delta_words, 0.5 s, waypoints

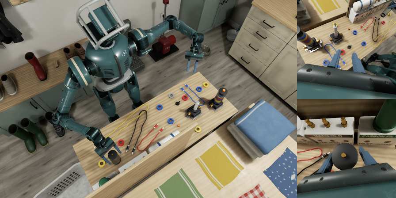R -221 1156 259, 48 76 -43, -66 0 -75, 75. L 274 998 793, -13 77 -63, -98 -1 20, 35. Base. Camera 1264, -1 87 50, 100 1 0

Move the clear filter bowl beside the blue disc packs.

R right 0 close 8
